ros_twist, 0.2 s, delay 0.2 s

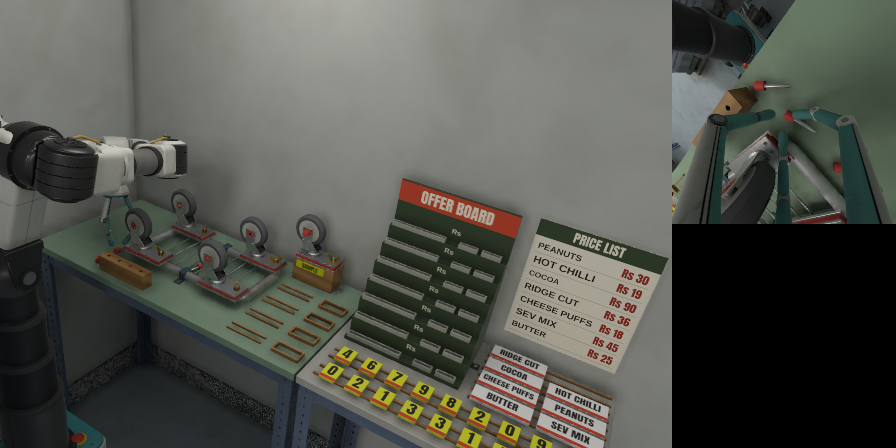R 431 150 44, -22 -22 -95, 93 25 -27, 32, tips 0 -22 200, 18 11 200, -22 11 200. Base. Camera -636 -1120 981, 81 39 -45, 49 -86 13

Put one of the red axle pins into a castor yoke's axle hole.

twist: {linear: {x: 0.001, y: -0.004, z: -0.005}, angular: {x: 0.20, y: -0.08, z: 0.27}}
gripper: {position: 0.031}
thumb: {thumb_x: 0.000, thumb_y: 0.000, thumb_z: 0.000}
index: {index_x: 0.000, index_y: 0.000, index_z: 0.000}
middle: {middle_x: 0.000, middle_y: 0.000, middle_z: 0.000}
cmd_vel: {linear: {x: 0.000, y: 0.000}, angular: {z: 0.00}}
